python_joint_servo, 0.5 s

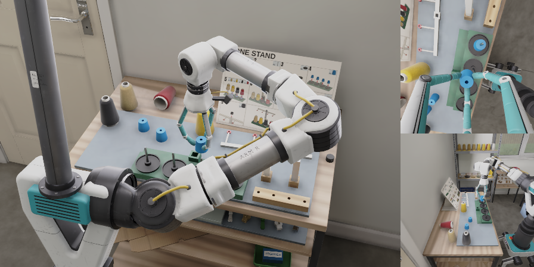R joints 133 56 -108 116 -72 90 77, 463 -191 155, 1 0 -100, -94 34 -1, 29, tips 0 -22 199, 17 10 199, -18 10 199. Torso joints 196. Base. Camera -488 -485 1103, 70 22 -68, 26 -96 -4
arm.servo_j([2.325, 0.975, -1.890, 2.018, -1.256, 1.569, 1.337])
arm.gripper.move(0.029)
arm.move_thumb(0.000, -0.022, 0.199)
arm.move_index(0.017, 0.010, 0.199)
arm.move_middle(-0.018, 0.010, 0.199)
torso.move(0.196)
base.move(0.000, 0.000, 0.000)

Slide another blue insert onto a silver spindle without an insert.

arm.servo_j([2.331, 1.010, -1.900, 2.085, -1.256, 1.567, 1.368])
arm.gripper.move(0.014)
arm.move_thumb(0.000, -0.012, 0.196)
arm.move_index(0.004, 0.002, 0.194)
arm.move_middle(-0.005, 0.002, 0.194)
